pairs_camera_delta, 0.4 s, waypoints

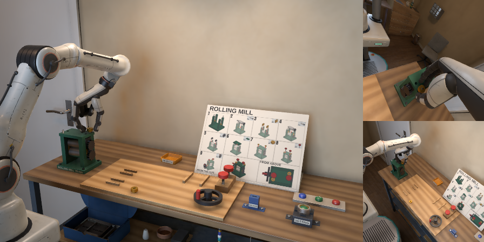R -395 27 1444, 0 96 28, -100 2 -9, 32, tips 22 40 177, 34 93 178, 9 93 178, -14 57 93, -30 56 84. Base. Camera 609, 0 -96 -28

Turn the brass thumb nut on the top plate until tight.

position x=+4 y=-1 z=+0 rotation rx=+0.1 ry=+0.0 rz=+0.0 grip=-11 thumb thumb_x=-1 thumb_y=+7 thumb_z=+0 index index_x=+0 index_y=-5 index_z=+0 middle middle_x=+0 middle_y=-7 middle_z=+0 ring ring_x=+0 ring_y=+0 ring_z=+0 little little_x=+0 little_y=+0 little_z=+0 | base forward=+0 left=+0 turn_left=+0.0
